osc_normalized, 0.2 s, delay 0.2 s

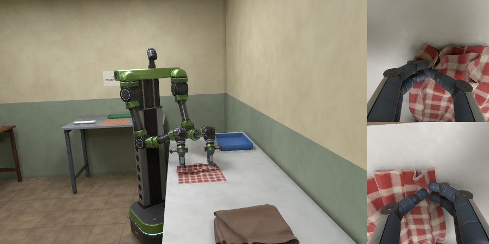R 505 -55 16, -3 4 -100, -86 51 4, 0, tips 0 -8 142, 12 9 145, -12 9 145. L 606 116 15, -3 2 -100, 87 -50 -4, 0, tips 0 4 141, 12 -7 144, -12 -7 144. Base. Camera 1992 -1003 709, -82 53 -21, 55 83 -4

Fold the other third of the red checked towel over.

[-0.016, 0.011, 0.069, -0.025, -0.039, 0.006, 1.00, 0.000, 0.000, 0.000, 0.000, 0.000, 0.000, 0.000, 0.000, 0.000, -0.010, 0.011, 0.070, -0.025, -0.041, 0.003, 1.00, 0.000, 0.000, 0.000, 0.000, 0.000, 0.000, 0.000, 0.000, 0.000, 0.000, 0.000, 0.000]
